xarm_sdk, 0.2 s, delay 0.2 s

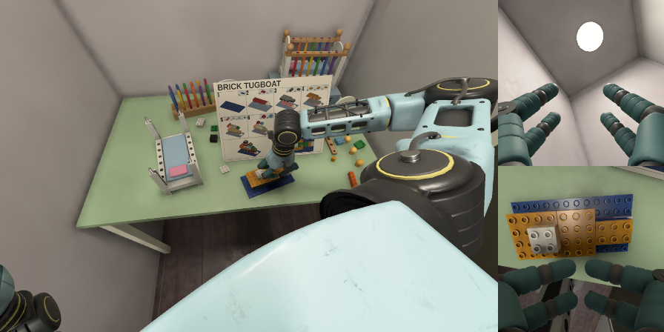R 330 -306 95, 0 0 -100, -26 -97 0, 7, tips 19 -12 108, 19 11 108, -19 11 108, -19 -11 108. L 294 215 490, 14 -27 95, -2 -96 -27, 46, tips 19 31 131, 19 -32 131, -19 -31 131, -19 31 131. Base. Head -34 57. Camera 109 -40 660, 44 -31 -84, -57 -82 0
right.set_servo_cartesian([330.2, -305.9, 94.8, -179.9, -0.3, -15.2])
right.set_gripper_position(53)
right.move_thumb(18.5, -11.9, 108.3)
right.move_index(18.6, 11.3, 107.7)
right.move_middle(-18.6, 10.9, 108.0)
right.move_ring(-18.6, -11.1, 107.9)
left.set_servo_cartesian([294.2, 214.5, 489.6, -15.9, -8.0, -179.2])
left.set_gripper_position(351)
left.move_thumb(18.6, 30.9, 131.2)
left.move_index(18.6, -31.5, 130.5)
left.move_middle(-18.6, -31.5, 130.5)
left.move_ring(-18.6, 30.9, 131.5)
base.move(0.0, 0.0, 0.0)
head.move(-34.5, 57.3)

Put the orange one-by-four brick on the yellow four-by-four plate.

right.set_servo_cartesian([258.6, -425.7, 80.6, -180.2, -0.1, -24.8])
right.set_gripper_position(46)
right.move_thumb(18.5, -11.5, 109.3)
right.move_index(18.6, 11.6, 108.5)
right.move_middle(-18.6, 11.2, 108.8)
right.move_ring(-18.6, -11.2, 108.8)
left.set_servo_cartesian([293.6, 214.1, 489.9, -15.8, -8.0, -179.2])
left.set_gripper_position(354)
left.move_thumb(18.6, 31.7, 130.5)
left.move_index(18.6, -31.8, 130.6)
left.move_middle(-18.6, -31.8, 130.6)
left.move_ring(-18.6, 30.8, 131.5)
base.move(0.1, -0.1, 0.0)
